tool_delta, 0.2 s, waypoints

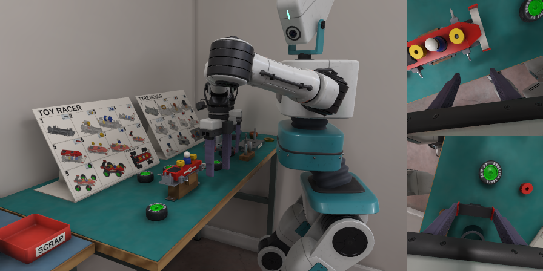R 92 335 1210, 0 100 0, -98 0 21, 85. L 48 319 912, 1 100 0, 63 -1 77, 74. Base. Camera 392, 0 22 97, 100 -1 0

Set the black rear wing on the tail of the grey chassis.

R541556456500500528495 L500500500 B500500500
